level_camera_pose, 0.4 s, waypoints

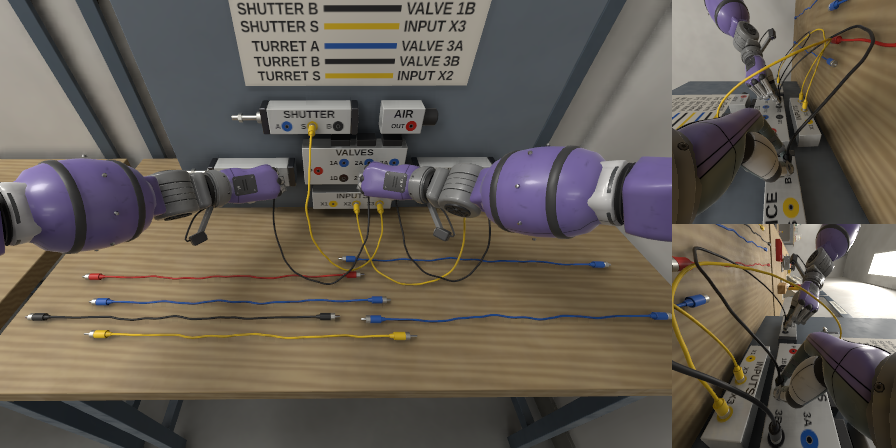R 72 399 530, -16 54 83, -98 -20 -6, 0, tips 16 36 124, 16 58 126, 7 45 63, -11 43 56. L -133 405 527, 12 55 83, -98 20 1, 0, tips 15 -37 125, 16 -58 126, 7 -45 63, -10 -43 56. Base. Head 0 45. Camera 527, 0 70 71, 100 0 0
R518600383484554583402480494000t500500500i500500500m500500500r500500500 L467601382512555583402520501000t500500500i500500500m500500500r500500500 B500500500 E500500

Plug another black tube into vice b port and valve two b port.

R518600385484554583402480494000t502530486i505469484 L466601385512555583402520501000t504469485i507533483
